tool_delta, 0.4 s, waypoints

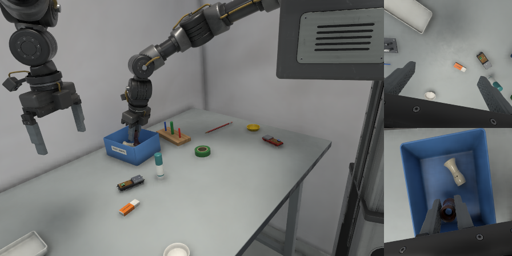R -259 430 919, -29 94 17, 51 0 86, 23. L -326 251 554, 0 100 0, 35 0 94, 110. Base. Camera 515, -3 41 91, 100 7 0

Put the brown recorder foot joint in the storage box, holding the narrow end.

R485500541500501500477 B500500500
